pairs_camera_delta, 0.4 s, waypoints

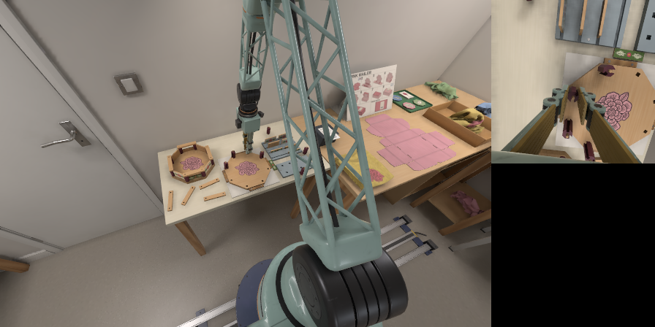R 12 -88 1030, 0 63 77, 36 72 -59, 21. Camera 807, 0 -63 -78

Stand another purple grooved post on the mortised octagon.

position x=+0 y=+0 z=+0 rotation rx=+0.1 ry=+0.0 rz=+0.0 grip=+15
